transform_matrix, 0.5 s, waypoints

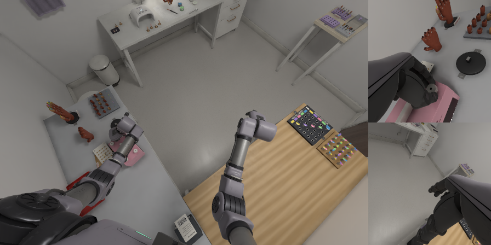R 597 -184 315, 0 0 -100, 100 0 0, 96, tips 15 -12 123, 26 105 124, 5 106 125, -16 106 122, -40 102 103. L 306 505 134, 1 0 -100, 54 -84 0, 16, tips 14 -29 124, 22 -60 126, 5 -61 125, -12 -42 56, -28 -40 50. Base. Camera 212 21 1052, 34 14 -93, 38 -93 0
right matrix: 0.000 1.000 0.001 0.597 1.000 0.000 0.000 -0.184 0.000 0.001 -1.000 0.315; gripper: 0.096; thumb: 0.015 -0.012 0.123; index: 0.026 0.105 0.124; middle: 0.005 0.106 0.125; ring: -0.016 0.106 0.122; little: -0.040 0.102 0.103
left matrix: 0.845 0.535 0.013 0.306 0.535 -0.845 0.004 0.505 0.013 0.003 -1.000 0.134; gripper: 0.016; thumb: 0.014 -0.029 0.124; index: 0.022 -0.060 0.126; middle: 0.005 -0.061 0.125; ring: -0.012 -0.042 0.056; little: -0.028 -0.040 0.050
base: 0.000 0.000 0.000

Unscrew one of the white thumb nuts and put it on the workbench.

right matrix: 0.000 1.000 0.000 0.597 1.000 0.000 0.000 -0.185 0.000 0.000 -1.000 0.315
left matrix: 0.043 0.999 0.000 0.304 0.999 -0.043 -0.003 0.502 -0.003 0.000 -1.000 0.134; gripper: 0.001; thumb: 0.016 -0.041 0.121; index: 0.021 -0.052 0.123; middle: 0.005 -0.054 0.123; little: -0.027 -0.040 0.051
